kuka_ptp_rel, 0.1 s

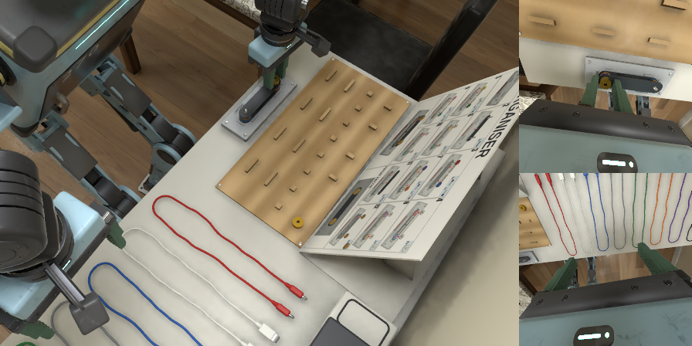R joints 146 65 -82 110 -68 114 -130, 425 -345 271, 0 1 -100, 0 -100 -1, 110. L joints 119 50 -92 135 87 -88 75, 370 185 43, 0 0 -100, -17 -99 1, 26. Torso joints 343. Base. Camera 660 -363 813, -23 40 -89, 84 53 2

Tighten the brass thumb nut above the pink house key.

L: PTP_REL {A1 -0.59, A2 0.10, A3 0.69, A4 0.05, A5 -0.15, A6 -0.41, A7 12.14}
